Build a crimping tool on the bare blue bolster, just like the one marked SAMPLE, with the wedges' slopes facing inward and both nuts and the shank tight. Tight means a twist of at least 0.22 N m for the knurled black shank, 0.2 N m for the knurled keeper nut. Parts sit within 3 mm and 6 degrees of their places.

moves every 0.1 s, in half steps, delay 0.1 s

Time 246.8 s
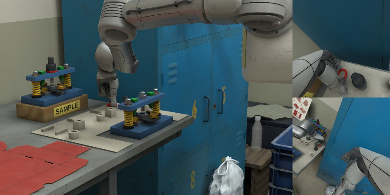C515 R553543692507599486416513552104t509490633i525612635m507613635r489613631e638537711 L469618676508600504528502404018t516474622i517427623m507453574r489455566e483532569

Lt500496499m500500498
Lt500496499
L503494497t500496499i501504499
L505470493500498500500
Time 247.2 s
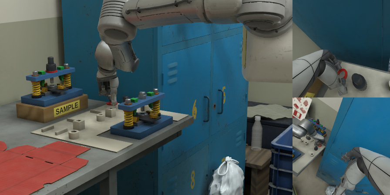C515 R553543692507599486416513552104t509490633i525612635m507613635r489613631e638537711 L469617676508600504528502404018t516474622i517427624m507453571r489454564e483531568

L509444484500496500500
L516428462502492500500i500505499
L526424441500488500500t500495499i500506498m500500499r500500499
L534430425500482500500t500494499i500505498m500499498r500500498
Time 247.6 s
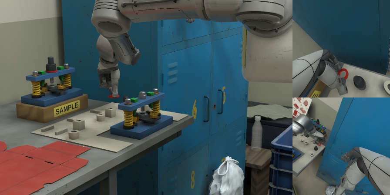C515 R553543692507599486416514552104t509490633i525612635m507613635r489613631e638537711 L471605671507600505533502405013t516471622i518430623m507453571r489454564e475523558

L541440415500480498500t500494499i501505499m500499498r500499498
L544448410500480498500t500500501i500500502m500501510r500502509e469468427
L529468438498486498500t500498501i500501502e485472458
L513488475t500497501i500502501e495488489
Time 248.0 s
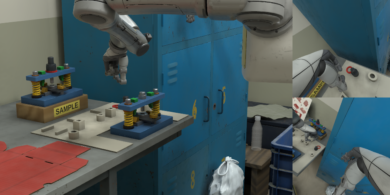C515 R553543692507599486416513552104t509490633i525612635m507613635r489613631e638537711 L478594655506600507545503411007t517466621i519435622m507453572r489455564e469518545

L503500497i500504500
Lt500496500i500505500
Lt501496500
Lt501496500i501505500
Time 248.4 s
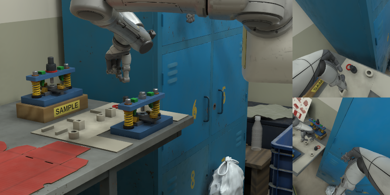C515 R553543692507599486416514552104t509490633i525612635m507613635r489613631e638537711 L479593653506600505547502412001t518463622i519438624m507453580r489456572e469517543

Lt501496500i501505500
Lt501496500i501505500
L500496502500502500500t501496500i500504500
L498492511500510500500t501496501
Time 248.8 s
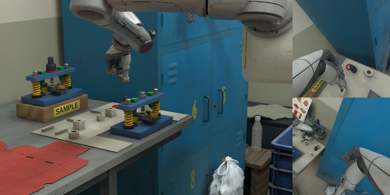C515 R553543692507599486416513552104t509490633i525612635m507613635r489613631e638537711 L479592653506600505547502412000t518458622i520443624m507453580r489456572e469517543

L497496521500520500500t500501500i500500499
L492520539500534500500t499507500i499493500
L487542550500544500500t497518500i498482500
L487548550502544500500t496522500i497477500
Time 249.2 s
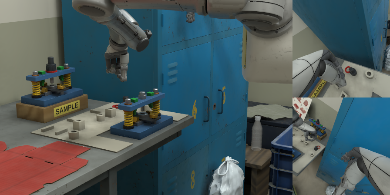C515 R553543692507599486416513553104t509490633i525612635m507613635r489613631e638537711 L478595659508600503529501404000t518461623i519439624m507453580r489456572e472515552

L486544548502540500500t497517499i497482499
L487544544502536502500i499491499e534542562
L490550537502532502500e527596537
L493558524502524500500e527606531
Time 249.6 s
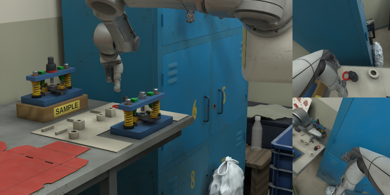C515 R553543692507599486416513552104t509490633i525612635m507613635r489613631e638537711 L475605669509600501502501400029t515481622i516418624m507453580r489456572e478517563

L499556513502514500500e526584525
L501538506500508502500e522554516
L502518500e512530510
hold
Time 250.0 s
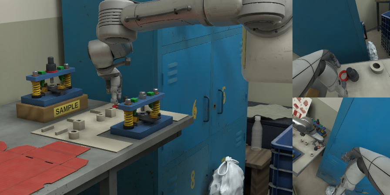C515 R553543692507599486416513552104t509490633i525612635m507613635r489613631e638537711 L474617673510600501489502401030t514481622i517418624m507453580r489456572e483536567

hold
hold
hold
L503498497
hold
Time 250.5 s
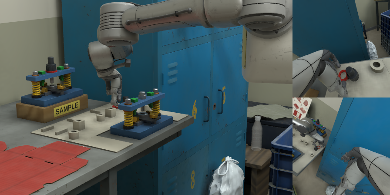C515 R553543692507599486416513552104t509490633i525612635m507613635r489613631e638537711 L474617673509600501489502401030t514481622i517418624m507453580r489456572e482536567

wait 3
L502496498
hold
L502496498
hold
hold
L503506497
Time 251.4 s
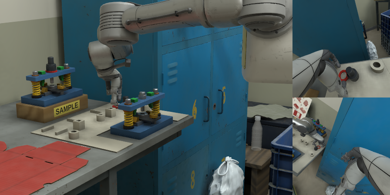C515 R553543692507599486416513552104t509490633i525612635m507613635r489613631e638537711 L474616673509600501489502401030t514481622i517418624m507453580r489456572e482536567

L503516497
L502518498
L502516498
hold
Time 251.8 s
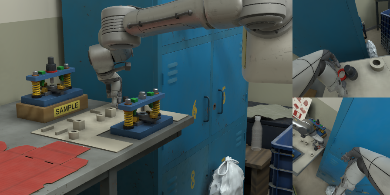C515 R553543692507599486416513552104t509490633i525612635m507613635r489613631e638537711 L474620673509600501489502401030t514482621i517418623m507453580r489456572e484539568

hold
Lt500496501i500503500
Lt501495501i500505500
hold
Lt501496500i501505500
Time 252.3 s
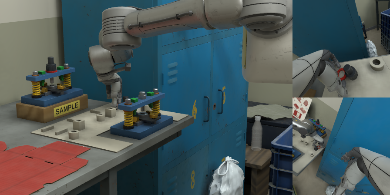C515 R553543692507599486416513552104t509490633i525612635m507613635r489613631e638537711 L474620673509600501489502401027t515480622i517420623m507453580r489456572e484539568

Lt501496500i501504500
Li501504500
Lt500496501i500504501
Lt501496501i500504501
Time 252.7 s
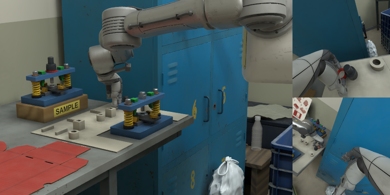C515 R553543692507599486416513552104t509490633i525612635m507613635r489613631e638537711 L474620673509600501489502401020t516475622i518426623m507453580r489456572e484539568

Lt500499500i500501500r500500499
L501504496t500497499i501504498m500500498r500500497
L501500496t500497499m500500496
L501494496t500495500i500505499r500500497
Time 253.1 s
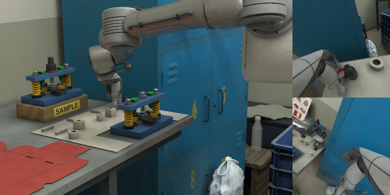C515 R553543692507599486416513552104t509490633i525612635m507613635r489613631e638537711 L474620673509600501489502401018t516474621i518426623m507453579r489456570e484539568

L501486496t500495500m500500497r500500497
L503480497t500495499m500500497r500499497
L503480497t500494499i501505499
Lt500494498i501506498m500499497r500499498
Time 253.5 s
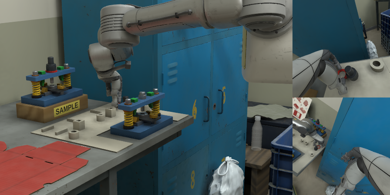C515 R553543692507599486416513552104t509490633i525612635m507613635r489613631e638537711 L474617673509600501489502401017t516473622i518427623m507453574r489456566e483537567

Lt500493499i501507498r500499498
Lt500492498i501509497m500500497r500499497
Lt500491498m500500497
L497494495500498500500t501490498i502510497r500499498
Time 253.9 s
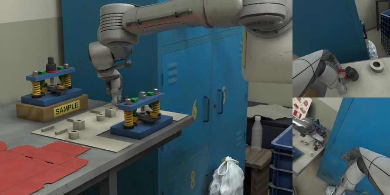C515 R553543692507599486416513552104t509490633i525612635m507613635r489613631e638537711 L474617673509600501489502401017t516473622i518427624m507452571r489454563e483537567

L483488489t500490498m500499498r500499498
L478484476500494500500t500491498m500499498
L486486456500486500500t500491497e470462468
L500488443500482502500t500490497e464444457
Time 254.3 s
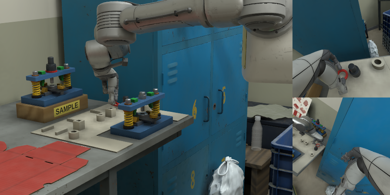C515 R553543692507599486416514552104t509490633i525612635m507613635r489613631e638537711 L470615668509600501495501400017t516473623i518428624m507451568r489453561e479532562

L511490440500480502500t500490497
L524494441500476498500t500490497
L535496447500474498500t500491497
L542498450500474498500t500491497
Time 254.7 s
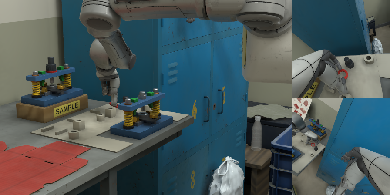C515 R553543692507599486416513552104t509490633i525612635m507613635r489613631e638537711 L473614658508600502509501400017t516473622i518428624m507451568r489453561e473524554

L543498454502474498500t500491497
L538498459502476500500t500490498
L533498466500480500500t500490498
L523498476500486498500t500490498
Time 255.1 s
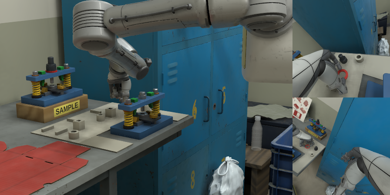C515 R553543692507599486416513552104t509490633i525612635m507613635r489613631e638537711 L482613648507600504529502404017t516473623i518428624m507451568r489453561e469536538

Lt501490497
Lt501490497
L502498498t501490497
Lt501491497
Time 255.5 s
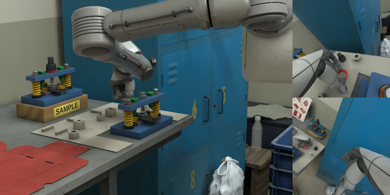C515 R553543692507599486416513552104t509490633i525612635m507613635r489613631e638537711 L483613647508600505532502405017t516473622i518428624m507451568r489453561e469537537

Lt501491497
Lt501491497
Lt501490498
Lt501490498
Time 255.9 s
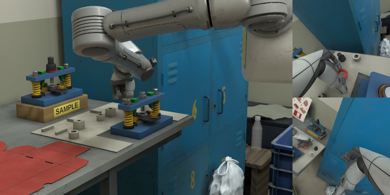C515 R553543692507599486416513552104t509490633i525612635m507613635r489613631e638537711 L484613647508600504532502405018t516473622i518428624m507451568r489453561e469537537

L502488500t501490498
L502470498t501491497
L501448496t501491497
L504428491502498500500
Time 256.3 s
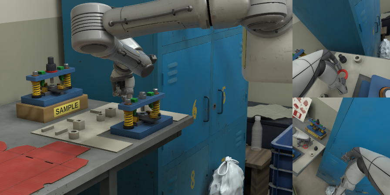C515 R553543692507599486416513552104t509490633i525612635m507613635r489613631e638537711 L484607647508600505532502405017t516473622i518428624m507451568r489453561e468533536

L508422480503492497500e489452478
L513424464507486492500e488466457
L519436447510478488500e489486441
L524452431511472485500
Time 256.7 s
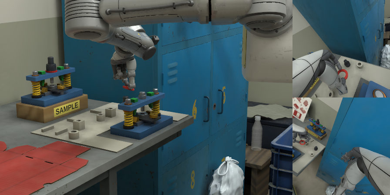C515 R553543692507599486416513552104t509490633i525612635m507613635r489613631e638537711 L486592640512599511542505409018t516473622i518428624m507451568r489453561e465526526

L528466424512470481500
L529474420512470479500
L529482418511468477500
L529488420511468477500
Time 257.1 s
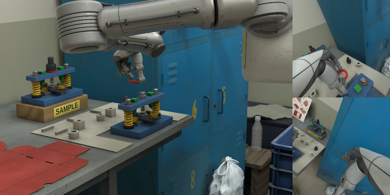C515 R553543692507599486416513552104t509490633i525612635m507613635r489613631e638538711 L492585624522594524563505422018t516473622i518428624m507451568r489453561e465535507

L526504433508474480500e514538433
L519526457503484485500e513538458
L510530479500494492500e510530479
L504516491
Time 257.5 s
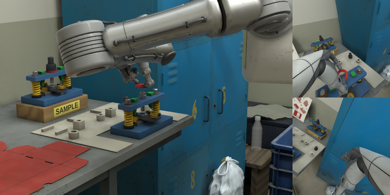C515 R553543692507599486416513552104t509490633i525612635m507613635r489613631e638538711 L496588614529591531573501431018t516473622i518428624m507451568r489453561e468543497

hold
L502500498500500500500
L502498498
hold
L502498498
hold
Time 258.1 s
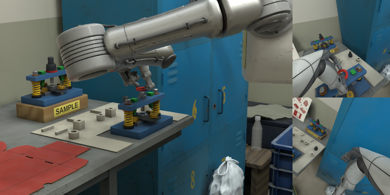C515 R553543692507599486416513552104t509490633i525612635m507613635r489613631e638538711 L496589614529591531573500431018t516473622i518428624m507451568r489453561e469543497

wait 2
L500504500494500493500
L496508501488498484500
L495510503485498481500
L497508503488500484500
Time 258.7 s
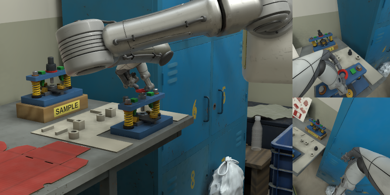C515 R553543692507599486416513552104t509490633i525612635m507613635r489613631e638538711 L496591614537589525573488432018t516473622i518428624m507451568r489453561e467539499

L498508500492500492500
L502508498
L503506495
L503502495
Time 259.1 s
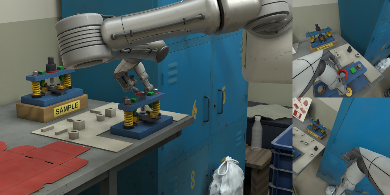C515 R553543692507599486416513552104t509490633i525612635m507613635r489613631e638538711 L496593614541589522572483433017t516473622i518428624m507451568r489453561e467538500

L503498495
L503498495
L503498495
L503500495
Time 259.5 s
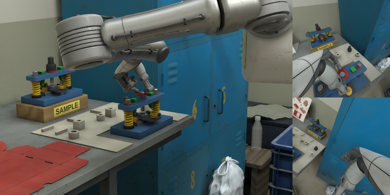C515 R553543692507599486416513552104t509490633i525612635m507613635r489613631e638538711 L496593614541589522572483433017t516473622i518427624m507451568r489453561e467539500

L503500495505500503500
L505502495508500508500
L505502495511500512500
L503502497513500513500
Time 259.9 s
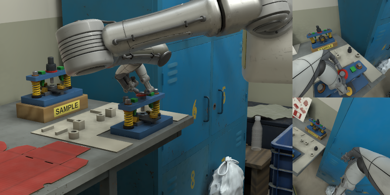C515 R553543692507599486416513552104t509490633i525612635m507613635r489613631e638538711 L496594614536590526573491432017t516473622i518427624m507451568r489453561e468543498

L503504497511500512500
L503504497508500510500
L502502498
L502500498504500501500
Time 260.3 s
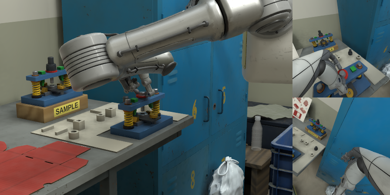C515 R553543692507599486416513552104t509490633i525612635m507613635r489613631e638538711 L496594614530590532573500432017t516473622i518427624m507451568r489453561e470549496

Le500496498
hold
hold
hold
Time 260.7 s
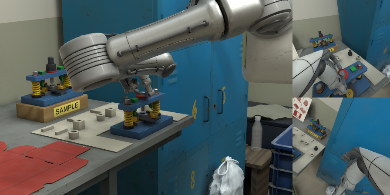C515 R553543692507599486416513552104t509490633i525612635m507613635r489613631e638538711 L496595614530590533573501432017t516473622i518427624m507451568r489453561e470548495

hold
L502502498
L502506498
hold
hold
